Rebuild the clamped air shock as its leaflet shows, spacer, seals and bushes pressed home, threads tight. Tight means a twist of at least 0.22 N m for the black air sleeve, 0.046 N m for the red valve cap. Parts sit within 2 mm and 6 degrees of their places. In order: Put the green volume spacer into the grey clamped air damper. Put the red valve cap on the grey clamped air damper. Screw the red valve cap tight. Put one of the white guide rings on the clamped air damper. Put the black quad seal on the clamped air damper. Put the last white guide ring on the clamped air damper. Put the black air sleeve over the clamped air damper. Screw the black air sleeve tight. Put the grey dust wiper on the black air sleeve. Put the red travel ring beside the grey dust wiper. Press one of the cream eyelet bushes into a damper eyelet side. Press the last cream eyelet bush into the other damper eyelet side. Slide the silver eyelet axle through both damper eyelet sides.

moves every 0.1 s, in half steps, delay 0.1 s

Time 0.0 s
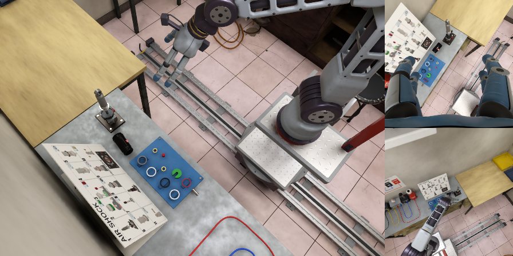C565 R489664383451587504516505599126t518426647i518574647m482574647r482426647e611584371

hold
R500496500
R501488503e502488505
R503476503e504472512
R505462504e504460518
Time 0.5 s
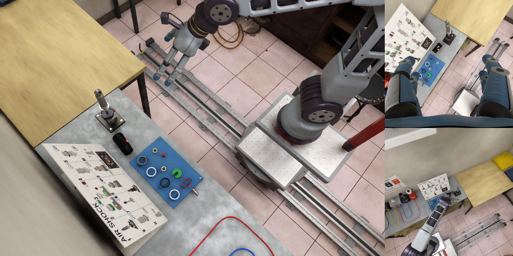C565 R489661384451587504516505599126t518426647i518574647m482574647r482426647e611582372

R503452503e506456521
R503442503e507456522
R501448503e506456521
R500456500e503458522
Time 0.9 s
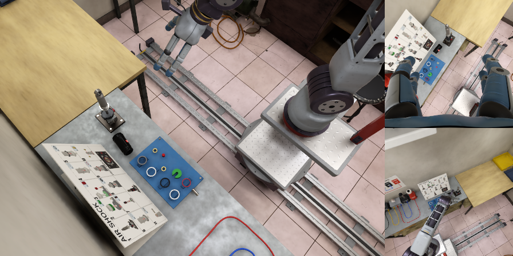C565 R490652384451587504516505599126t518426647i518574647m482574647r482426647e612575376

R499458502e500458523
R502456501e502458524
R501460503e502458524
R500460500e500460525
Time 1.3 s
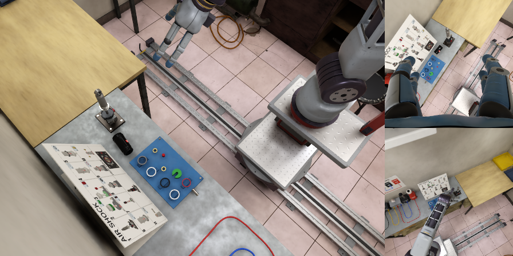C565 R490643385451587504516505599126t518426647i518574647m482574647r482426647e613566380

R500458500e502460526
R500456500e502460526
R500460500e499462527
R500458500e499462527
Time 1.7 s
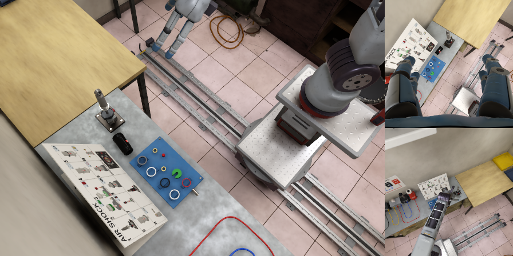C565 R490633385451587504516505599126t518426647i518574647m482574647r482426647e613556387

R498458499e499462527
R496458499e497464528
R495466496e493466527
R494476494e493476521
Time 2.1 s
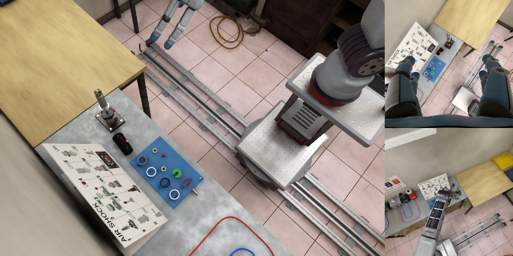C565 R490625385451587504516505599126t518426647i518574647m482574647r482426647e613550391

R492488491e492488510
hold
hold
R501498503
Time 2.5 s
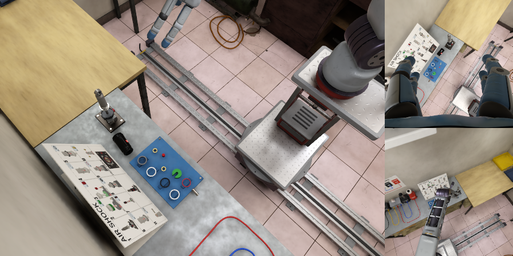C565 R489623383451587504516505599126t518426647i518574647m482574647r482426647e611547394

hold
hold
B500497500
B500490500
B500482500
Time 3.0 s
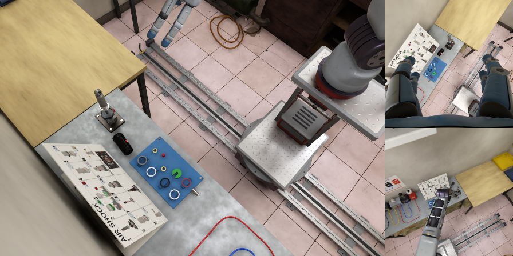C565 R489623383451587504516505599126t518426647i518574647m482574647r482426647e611547394

B500474500
B500467500
B500460500
B500454500
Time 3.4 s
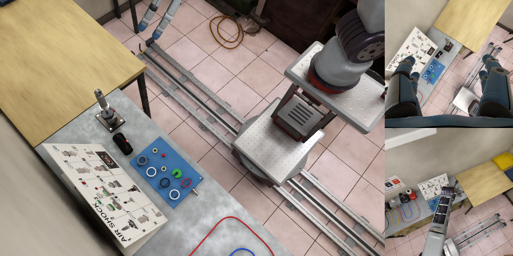C565 R482623390451587504516505599126t518426647i518574647m482574647r482426647e604547401

B500448499
B500442499
B500437500
B500433500
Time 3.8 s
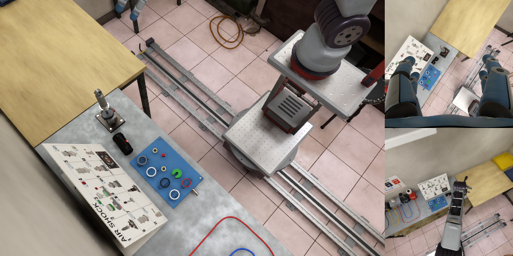C565 R464623408451587504516505599126t518426647i518574647m482574647r482426647e584547421

B500430500
B500428499
B500426500
B500425500
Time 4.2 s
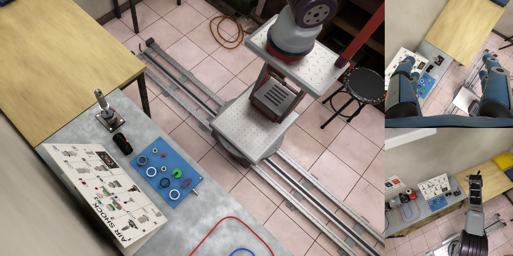C565 R446623426451587504516505599126t518426647i518574647m482574647r482426647e568547436

B500425500
B500426499
B500428499
B501430500
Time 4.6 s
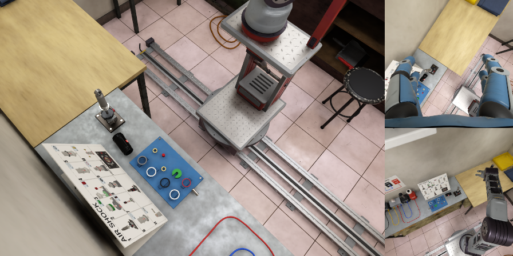C565 R424623448451587504516505599126t518426647i518574647m482574647r482426647e546547458

B501433500
B500437500
B500442499
B500447500
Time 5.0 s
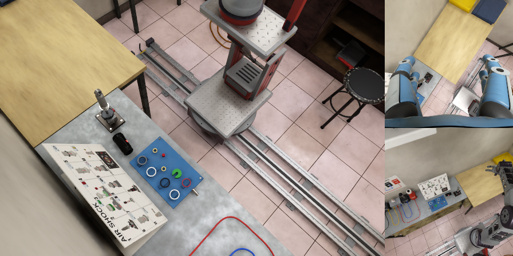C565 R403623468451587504516505599126t518426647i518574647m482574647r482426647e526547478

B500453500
B500460500
B500467500
B500474500
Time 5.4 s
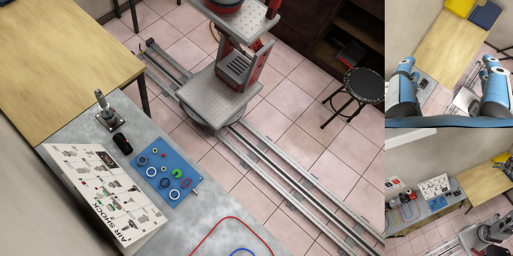C565 R389623482451587504516505599126t518426647i518574647m482574647r482426647e511547492

B500481500
B500489500
hold
hold
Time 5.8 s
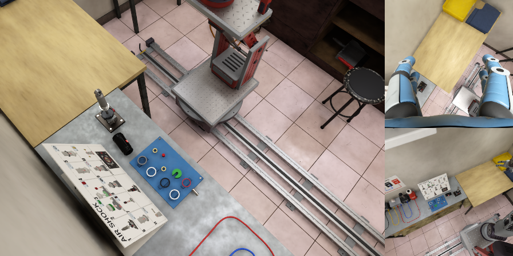C565 R383623488451587504516505599126t518426647i518574647m482574647r482426647e505547498

hold
hold
hold
R502514482500496500500t500503500i500498500m500498500r500502500
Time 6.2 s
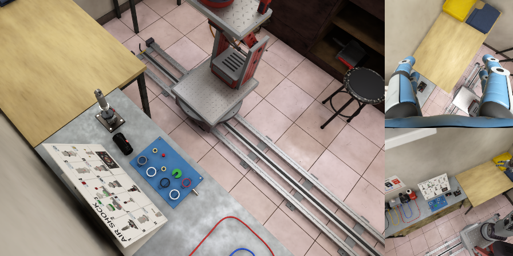C565 R383623488451587504516505599126t518426647i518574647m482574647r482426647e506547498

R503530459497490501500t500506500i500494500m500494500r500506500
R505546436497484501500t500509500i500491500m500491500r500509500
R507554424497482503500t500510500i500490500m500490500r500510500
R508562414497480503500t500509500i500490500m500490500r500510500
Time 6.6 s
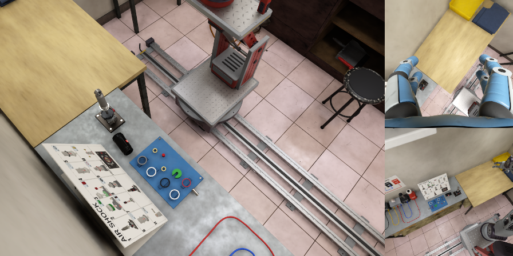C565 R384630479450587499509506599115t518434647i518566647m482566647r482434647e504547497

R510564410497480503500t500507500i500489500m500489500r500511500
R510566408495480502500t500505500i500489500m500489500r500511500
R510566408495480502500t500505500i500489500m500489500r500511500
R514564410495480502500t500506500i500489500m500489500r500511500
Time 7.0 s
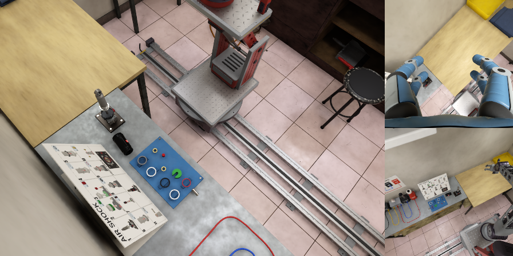C565 R386643460449585490494509599093t518444647i518553647m482553647r482447647e500549492

R518564409497480503500t500507500i500489500m500489500r500511500
R524566411497480503500t500508500i500489500m500489500r500511500
R528566412497480503500t500509500i500489500m500489500r500511500
R532566414495480502500t500509500i500495500m500495500r500505500
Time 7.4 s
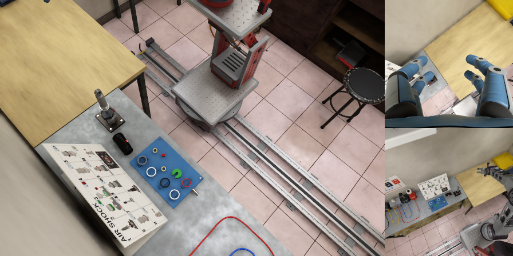C565 R390657441449584481480510598071t518452647i518540647m482540647r482460647e495552486

R532564412495480502500t500509500i500495500m500495500r500505500
R532564412497480503500t500509500
R534564412497482503500t500505500
R538564414496482505500t500501499
